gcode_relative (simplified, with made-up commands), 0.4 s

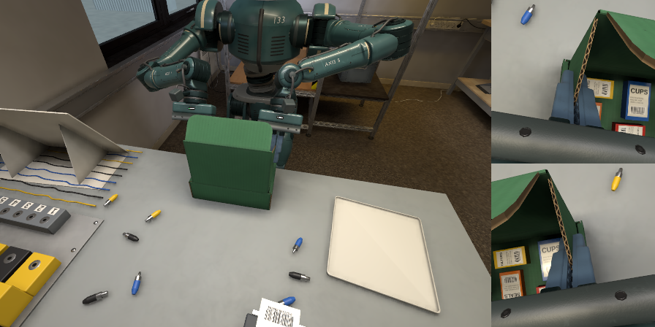R 574 -122 173, 55 2 -83, 4 -100 0, 2. L 576 109 174, 56 -5 -83, -8 -100 1, 2. Base. Camera 1048 123 581, -72 -14 -68, -19 98 0

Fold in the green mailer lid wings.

T1 G91 G1 X-17.0 Y2.2 Z-13.8 A0.4 B-11.2 C-3.5 S0.0
T2 G91 G1 X-17.9 Y-1.4 Z-14.4 A-0.9 B-10.6 C3.3 S0.3
